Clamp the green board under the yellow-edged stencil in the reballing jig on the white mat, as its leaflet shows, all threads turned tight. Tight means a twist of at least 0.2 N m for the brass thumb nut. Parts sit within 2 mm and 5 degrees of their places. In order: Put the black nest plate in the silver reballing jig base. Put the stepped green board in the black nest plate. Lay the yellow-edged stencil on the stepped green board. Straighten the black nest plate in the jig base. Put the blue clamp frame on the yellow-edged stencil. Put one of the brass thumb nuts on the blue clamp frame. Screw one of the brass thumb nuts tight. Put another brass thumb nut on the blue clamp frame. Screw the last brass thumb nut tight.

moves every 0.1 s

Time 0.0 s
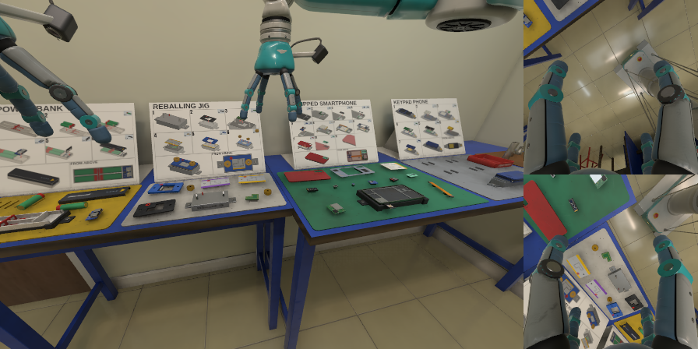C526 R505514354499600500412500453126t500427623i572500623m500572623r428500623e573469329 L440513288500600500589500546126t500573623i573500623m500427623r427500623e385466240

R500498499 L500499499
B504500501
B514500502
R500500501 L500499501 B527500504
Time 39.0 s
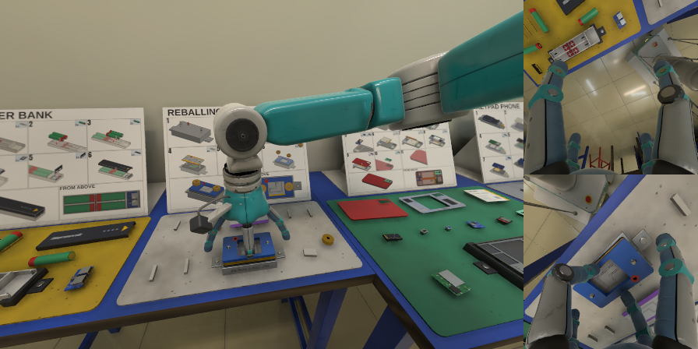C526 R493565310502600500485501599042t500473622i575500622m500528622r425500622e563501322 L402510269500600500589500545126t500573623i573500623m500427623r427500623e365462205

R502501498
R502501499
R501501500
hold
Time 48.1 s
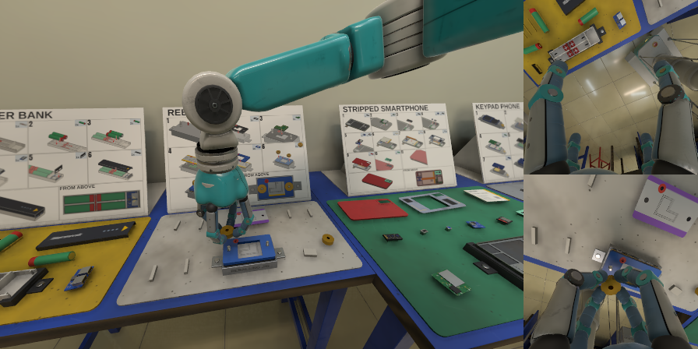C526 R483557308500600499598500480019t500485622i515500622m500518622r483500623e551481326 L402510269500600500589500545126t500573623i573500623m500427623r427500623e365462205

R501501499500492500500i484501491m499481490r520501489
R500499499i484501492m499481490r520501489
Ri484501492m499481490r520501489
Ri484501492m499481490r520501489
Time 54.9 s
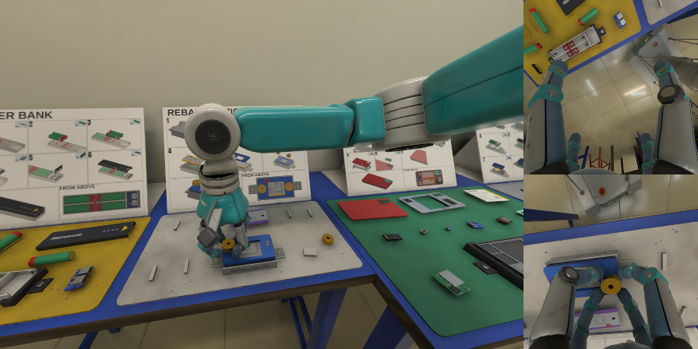C526 R484565308500600499421500561030t500478623i522500623m500522623r479500623e556507318 L401510269500600500589500545126t500573623i573500623m500427623r427500623e365462205

R501499500500442500500r499500500
R500498500500442500500
R500498499499441500500
R500499499499441500500
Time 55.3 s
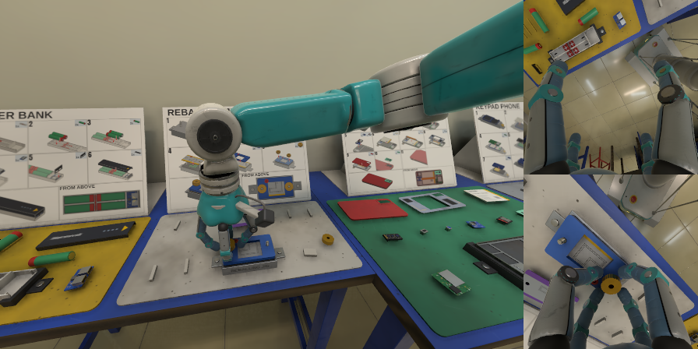C526 R484565308500600500403500477031t500478623i522500623m500522623r478500623e555501321 L401510269500600500589500545126t500573623i573500623m500427623r427500623e365462205

R500499500500442500500
R501498499500441500500
R500498499500441500500
R500499500500442500500e496485504
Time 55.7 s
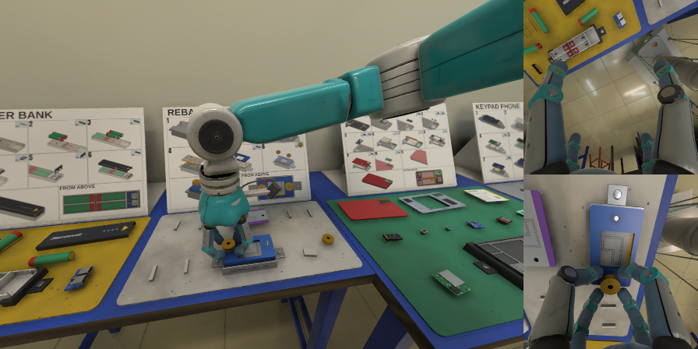C526 R484565308500600500457500410031t500478623i522500623m500522623r478500623e553496323 L402510269500600500589500545126t500573623i573500623m500427623r427500623e365462205

R501499500500442500500
R501498500500441500500
R501498499500441500500
R500498499500441500500
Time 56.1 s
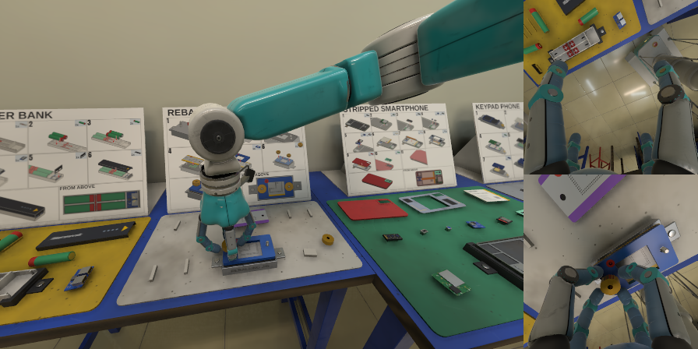C526 R484565308499600500533501406031t500478623i522500623m500522623r478500623e552490324 L402510269500600500589500545126t500573623i573500623m500427623r427500623e365462205

R500499499499441500500
R500499499499441500500
R500498500500446500500
R501499499500466500500
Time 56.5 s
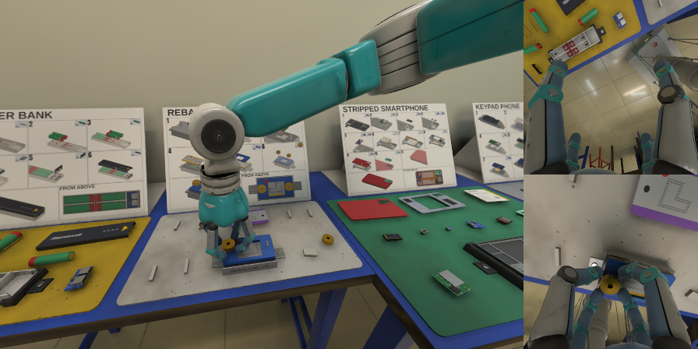C526 R484565308499600500597501475031t500478623i522500623m500522623r478500623e551486325 L402510269500600500589500545126t500573623i573500623m500427623r427500623e365462205

R501499499500488500500
hold
R500498500
Rt500503500i495500500m500495500r504500500
R499499499500501500500t500504500r505500500
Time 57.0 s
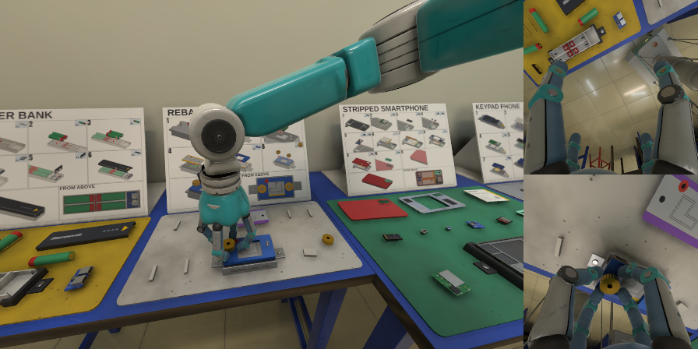C526 R484565308499600500599501485030t500478623i522500623m500522623r478500623e551486325 L402510269500600500589500545126t500573623i573500623m500427623r427500623e365462205

R499499499500502500500t500504500i494500500m500494500r505500500
R500499499500505500500t500504501i494500500m500494500r505500500
R500498500501511500500t500504501i499500500m500499500r503500500
R500498500501529500500t500501499i497500498m500496498r502500499
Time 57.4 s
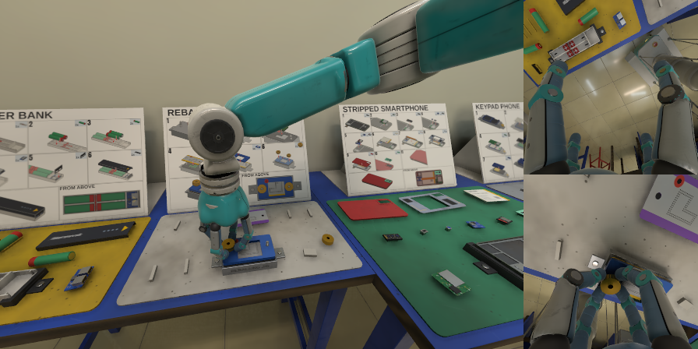C526 R483565308499600500598500479022t500482624i517500624m500517625r482500624e550486325 L402510269500600500589500545126t500573623i573500623m500427623r427500623e365462205

R500499499500546500500t500505496i490500495m500488494r510500495e501505499
R500499499500554500500t500509495i484500492m500482491r516500492
R500498499501555500500
R500498499501556500500
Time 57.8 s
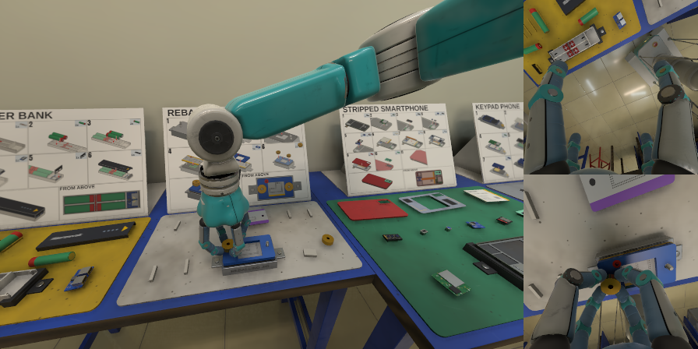C526 R483565308500600500562500422019t500484622i516500623m500516624r483500623e551490324 L401510269500600500589500545126t500573623i573500623m500427623r427500623e365462205

R500498500501556501500t500509496i484500492
R500498500501555501500t500510495i483500491m500483491r516500492
R500498500500555500500i482500490m500481490r517500491
R499498500500556500500t500512494i480500489m500479489r519500490
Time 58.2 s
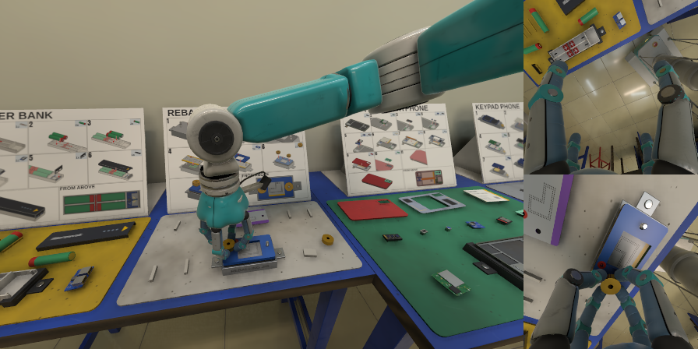C526 R484565308500600500473500404019t500484623i516500623m500516623r484500623e553495323 L401510269500600500589500545126t500573623i573500623m500427623r427500623e365462205

R500498500501556500500m500479488r519500489
R500498500501555500500e502509497
R500498500500555500500
R500498500501555500500t500512493
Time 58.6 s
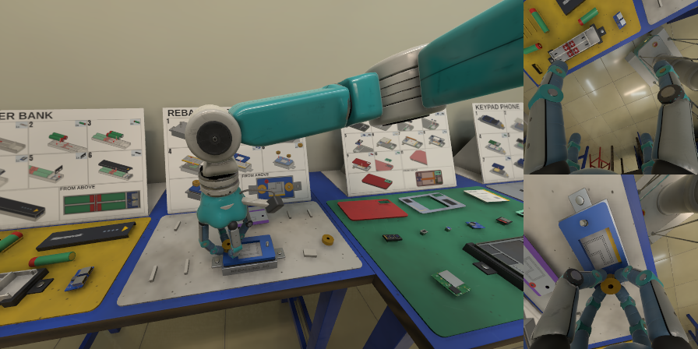C526 R484565308500600499410500456019t500484623i516500623m500516623r484500623e554500321 L401510269500600500589500545126t500573623i573500623m500427623r427500623e365462205

R500497500501556500500
R500497500501556500500
R500498500501556500500
R500498500501555500500
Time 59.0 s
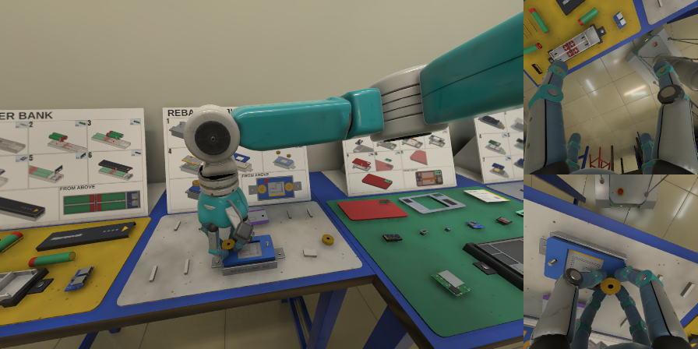C526 R483565308501600500408501539019t500484622i516500623m500516623r484500623e555506319 L402510269500600500589500545126t500573623i573500623m500427623r427500623e365462205

R500497500500555500500e502512495
R500497499500556501500
R500497499501556500500
R500497499501555500500
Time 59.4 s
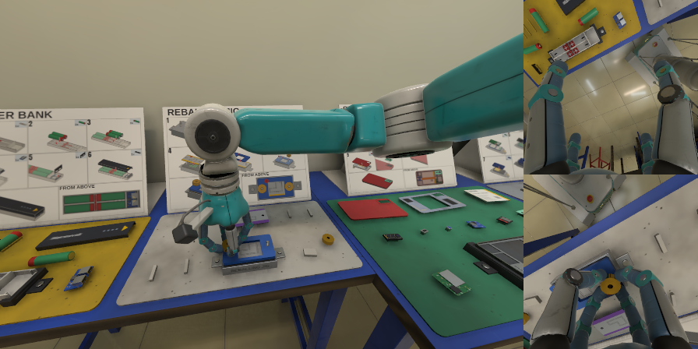C526 R484565308500600499468501595019t500484622i516500623m500516623r484500623e556512316 L402509269500600500589500545126t500573623i573500623m500427623r427500623e365462205

R500498499501555500500
R500497499501555500500
R500497499500555500500e500514489
R500497499500555501500
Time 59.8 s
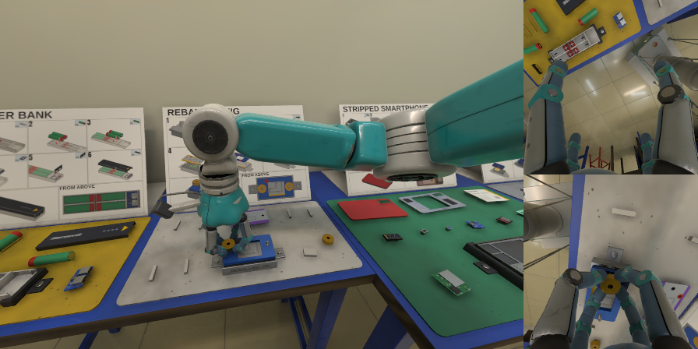C526 R484565308500600499549501587019t500484622i516500623m500516623r483500623e556519311 L401509269500600500589500545126t500573623i573500623m500427623r427500623e365462205

R500497499501552500500
R500497499501532500500
R500497499500511500500
hold
